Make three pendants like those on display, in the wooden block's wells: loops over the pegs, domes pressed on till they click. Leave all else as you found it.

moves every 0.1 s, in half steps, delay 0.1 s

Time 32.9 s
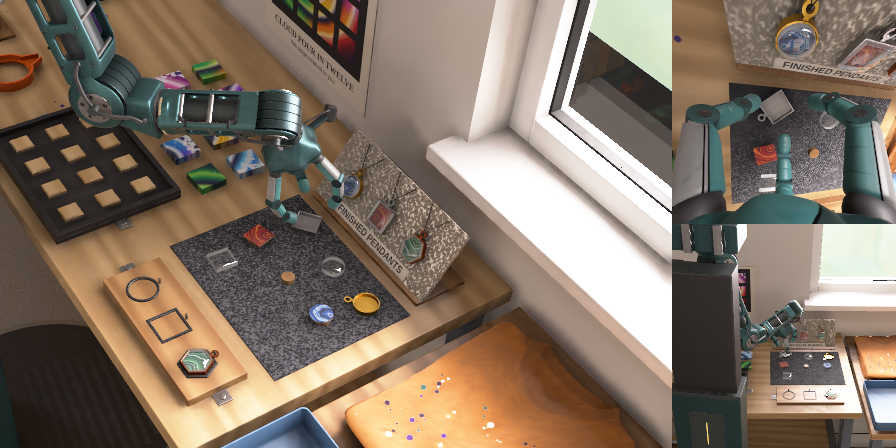C544 R511814583529596499521492403063t500461652i534520652m466520652e435761581

R504538500502500536500
R504534500501500532500
R500524500500500520500
R498516501499500509500
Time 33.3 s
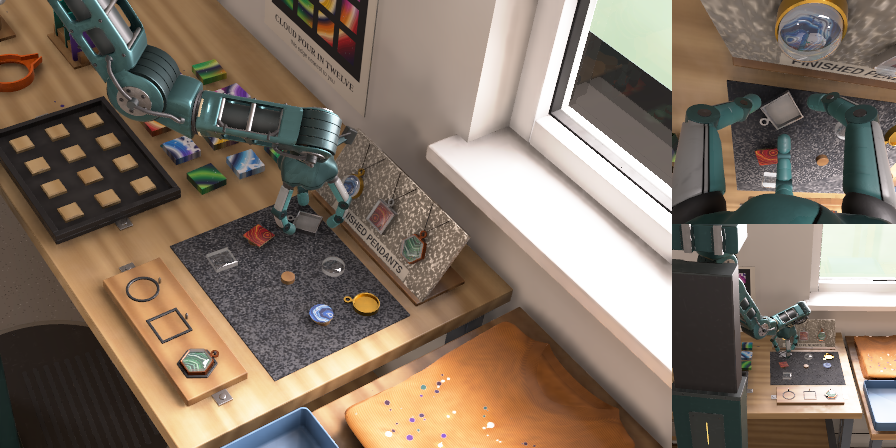C544 R512822582502600500522500402063t500461652i534520652m466520652e451753578

hold
R500502500
hold
hold
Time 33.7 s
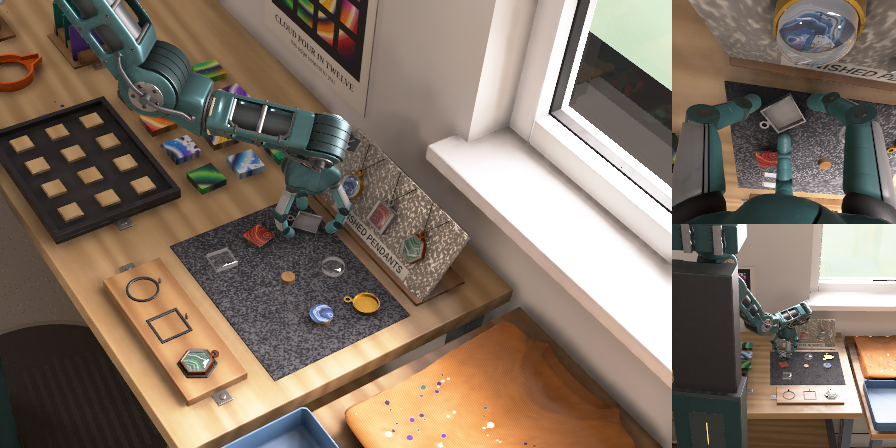C544 R511823583500600500522500402063t500461652i534520652m466520652e452752578

Rt500505500i495497500m505497500
Rt500511500i491495500m509495500
Rt500512500i490494500m510494500
Rt500501500i499499500m501499500
Rt500502498i496498498m505497498
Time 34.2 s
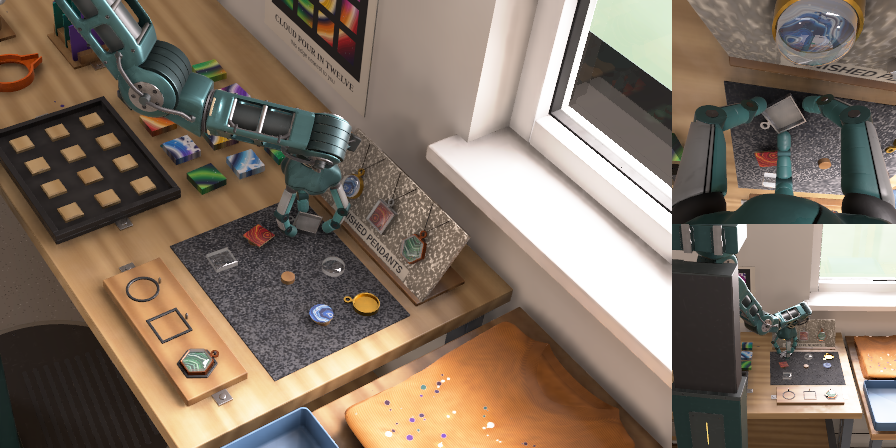C544 R511823582500600500522500402048t500469653i528516652m471517652e452752578

Rt500506498i493496497m509495497
Rt500507498
R500498500t500507498m509495497
R500492500t500507498m509494497
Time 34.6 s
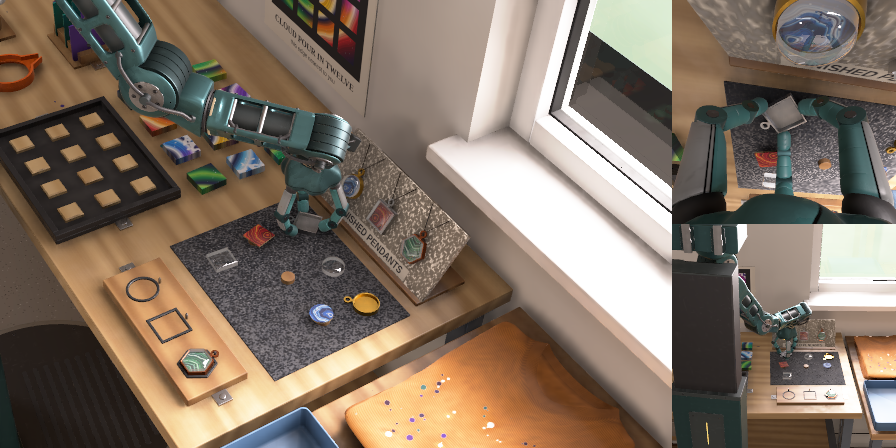C544 R511823582500600500522500402044t500469652i524514651m472516652e452752578

R500484500
R498474496500504496500
R492462490500508485500
R477456475500524474500
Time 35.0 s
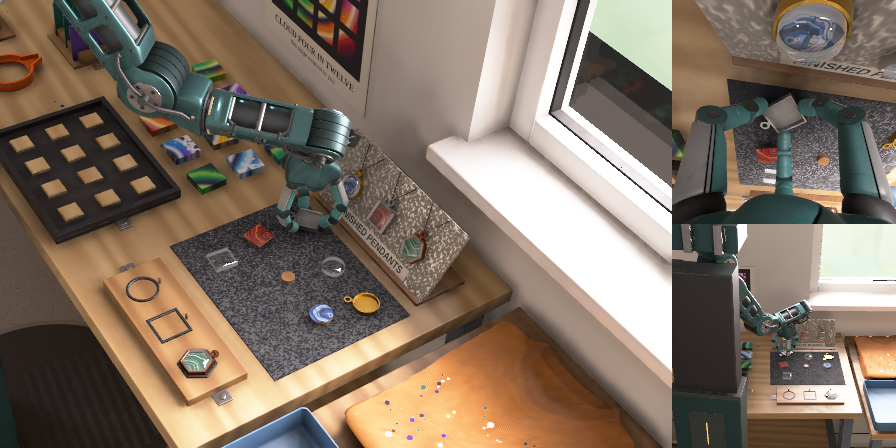C544 R512820582501600500521500402043t500469652i524514651m472516652e451753578

R457458455502546464500
R441464436506566463500
R427472418510586468500
R419480406513600475500
